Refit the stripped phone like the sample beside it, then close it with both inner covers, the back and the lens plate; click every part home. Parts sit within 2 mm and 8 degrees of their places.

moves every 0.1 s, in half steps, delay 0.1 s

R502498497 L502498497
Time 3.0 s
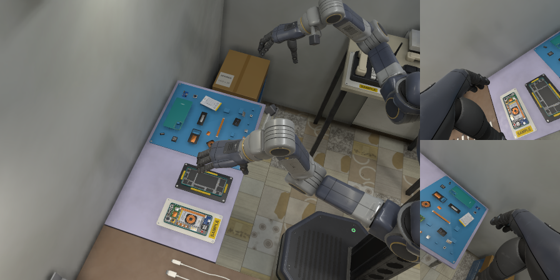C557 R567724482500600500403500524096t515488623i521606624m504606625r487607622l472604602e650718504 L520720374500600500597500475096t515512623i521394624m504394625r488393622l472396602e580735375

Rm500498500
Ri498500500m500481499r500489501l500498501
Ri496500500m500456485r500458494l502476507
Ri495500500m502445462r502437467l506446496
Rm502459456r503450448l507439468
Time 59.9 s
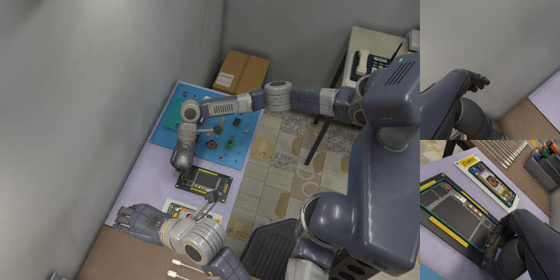C557 R493800412501600500480500402000t518536607i519554608m506544565r490542558l478541553e569742454 L473718330477597512585526454096t515512623i521394624m504394625r488393622l472396602e547715257

hold
hold
hold
R504498501
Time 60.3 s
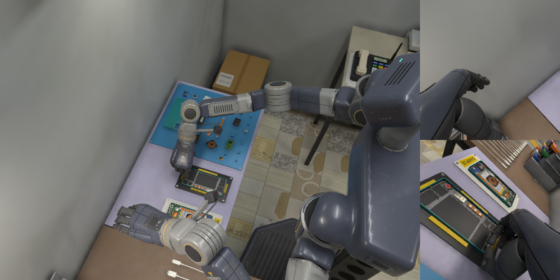C557 R493800412501600500480500402000t518536607i519554608m506544567r490541560l478540554e569742454 L473718330477597512585526454096t515512623i521394624m504394625r488393622l472396602e547715257

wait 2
R503500502
R503502502
hold
R503500500t500503499i500499500m500500501
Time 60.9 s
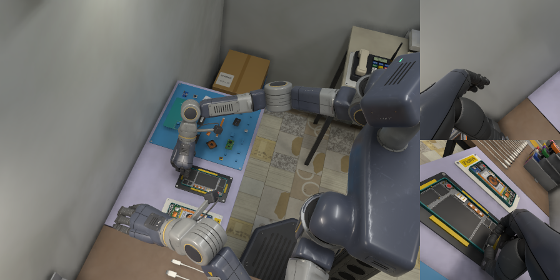C557 R493800413501600500480500402000t518536607i519554608m506544567r490541560l478540554e570742454 L473718330477597512585526454096t515512623i521394624m504394625r488393622l472396602e547715257

Rt500501500
Rt500499500i500501500m500500499
Rt500497500i500502500m500500499
Rt500496500i500503500
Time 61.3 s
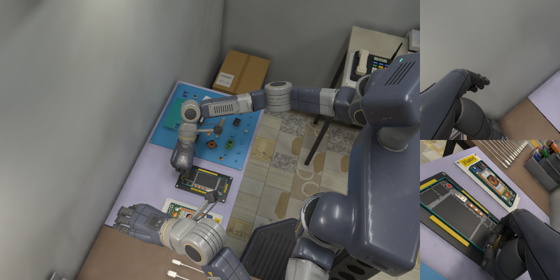C557 R493800412501600500480500402000t517536607i519555608m506544567r490541560l478540554e570742454 L473718330477597512585526454096t515512623i521394624m504394625r488393622l472396602e547715257

Rt500497500
Rt500498500
hold
hold
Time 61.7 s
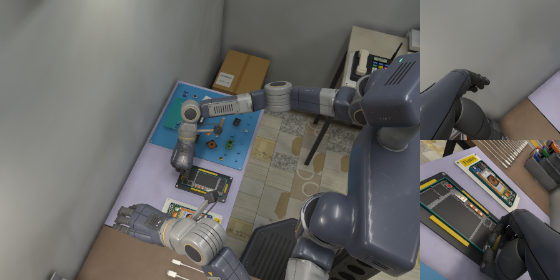C557 R493800412501600500480500402002t517533606i519557608m506544567r490541560l478540554e570742454 L473718330477597512585526454096t515512623i521394624m504394625r488393622l472396602e547715257

hold
hold
R502490501
R503482502499502502500
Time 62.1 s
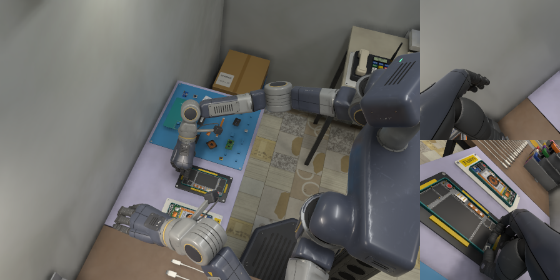C557 R493800412501600500480500402003t517532606i519557608m506544567r490541560l478540554e570742454 L473718330477597512585526454096t515512623i521394624m504394625r488393622l472396602e547715257

R501474508500512500500t500502500i499502499m500500503r500500502l500500502
R501468516500524497500t500498500i499506499m500500505r500499504
R497468528498540493500t500496500i499507500m500500503r500499505
R496474539494554491500m500500502r500499503l500500502e529500534
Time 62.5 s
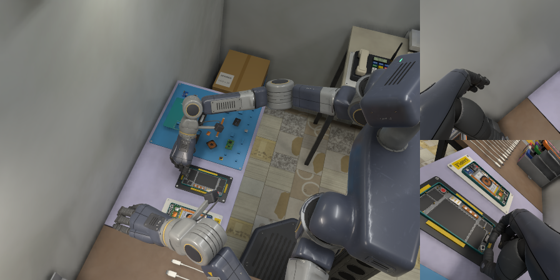C557 R493795414501600500471500404003t517533607i518560608m506543569r490541562l478540556e571742457 L473718330477597512585526454096t515512623i521394624m504394625r488393622l472396602e547715257

R494484548493568490500m500500502r500500502e539506539
R493496552493578490500i500501500m500500503e544514535
R494500555490582490500m500500503l501499502e546518529
R494498555488582493500e545518526
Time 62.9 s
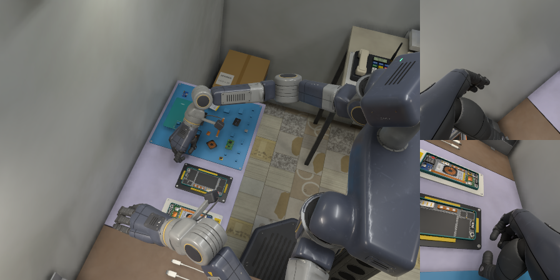C557 R492792424507599493428500430010t517529606i518565608m506543572r490540565l478540558e580743465 L473718330477597512585526454096t515512623i521394624m504394625r488393622l472396602e547715257

R495500554486582495500e542518521
R495498554488580496500
R496498549488574499500
R498500543487566500500
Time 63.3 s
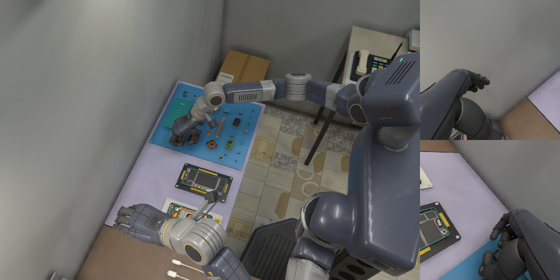C557 R490792436503598480401500485010t517529607i518565608m506543574r490540566l479539559e589747470 L473718330477597512585526454096t515512623i521394624m504394625r488393622l472396602e547715257

R498506533490550500500
R501510523494534501500
R500508510497518500500
R500502503500506500500
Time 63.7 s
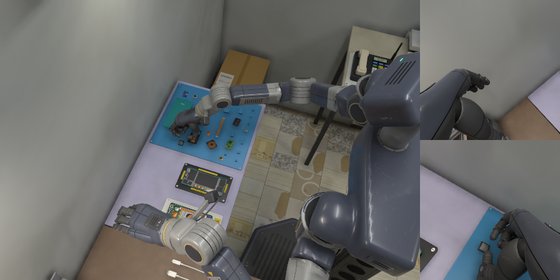C557 R488793443493596473403500524010t517529607i518565608m506543574r490540566l479539559e594752470 L473718330477597512585526454096t515512623i521394624m504394625r488393622l472396602e547715257

R503500500
hold
R505498496t500496500i500504500
R513488482500500497500t499489500i499512499e496492505
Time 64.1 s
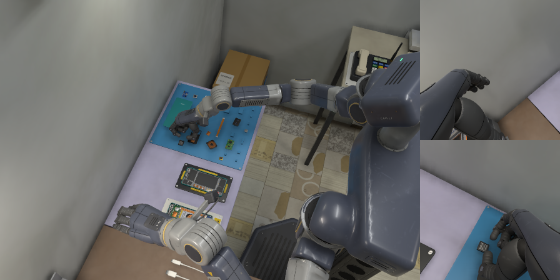C557 R488794443492596473404500527010t517529607i518565608m506543574r490540566l479539559e594752469 L473718330477597512585526454096t515512623i521394624m504394625r488393622l472396602e547715257

R523478462498502493500t497483508i497519510
R535480436497502490500t498482515i498520517
R543492415497502488500t500486516
R548498409495504486500t501491509
